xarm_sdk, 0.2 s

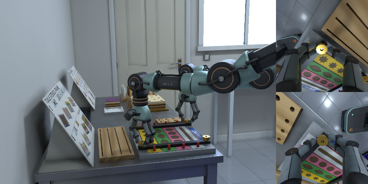R 610 -127 59, 0 0 -100, -99 13 0, 31, tips 0 -25 146, 12 23 146, -12 24 147. L 668 220 58, 0 0 -100, 96 -26 0, 31, tips 0 24 145, 12 -24 146, -12 -24 147. Base. Camera 170 1059 450, 51 -84 -20, -86 -51 -3
right.set_servo_cartesian([610.4, -126.6, 58.7, 179.9, 0.1, -97.4])
right.set_gripper_position(211)
right.move_thumb(0.0, -24.8, 145.6)
right.move_index(11.5, 23.4, 146.3)
right.move_middle(-11.5, 23.8, 146.7)
left.set_servo_cartesian([667.7, 219.7, 58.5, -179.7, -0.1, 74.7])
left.set_gripper_position(209)
left.move_thumb(0.0, 24.5, 145.2)
left.move_index(11.5, -23.6, 146.2)
left.move_middle(-11.5, -23.6, 146.6)
base.move(0.0, 0.0, 0.0)

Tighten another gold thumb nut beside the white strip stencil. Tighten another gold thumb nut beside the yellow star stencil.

right.set_servo_cartesian([611.1, -126.8, 58.6, 180.2, 0.4, -99.9])
right.set_gripper_position(152)
right.move_thumb(0.0, -19.8, 145.6)
right.move_index(11.5, 19.4, 146.3)
right.move_middle(-11.5, 18.9, 146.7)
left.set_servo_cartesian([667.8, 219.7, 58.8, -179.7, -0.1, 71.7])
left.set_gripper_position(155)
left.move_thumb(0.0, 20.5, 145.2)
left.move_index(11.5, -19.6, 146.2)
left.move_middle(-11.5, -18.6, 146.6)
